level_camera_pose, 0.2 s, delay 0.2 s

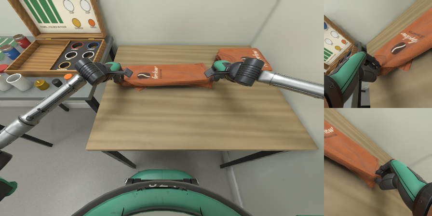R 232 411 412, 1 98 21, -1 -20 98, 0, tips 17 47 122, 22 60 126, 3 53 125, -12 50 122, -27 52 109. L -195 421 413, -1 99 17, 1 17 -99, 0, tips 16 -53 118, 21 -63 126, 3 -53 123, -12 -53 122, -27 -55 109. Base. Head 0 50. Camera 470, 0 85 53, 100 0 0
R558603353501598521499480598000t500500500i500500500m500500500r500500500l500500500 L451605353499599517501517401000t500500500i500500500m500500500r500500500l500500500 B500500500 E500500

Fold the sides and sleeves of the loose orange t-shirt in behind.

R558599355501597525499475597000t505534478i497472487m501490495 Lt505476483i499528488m501508496
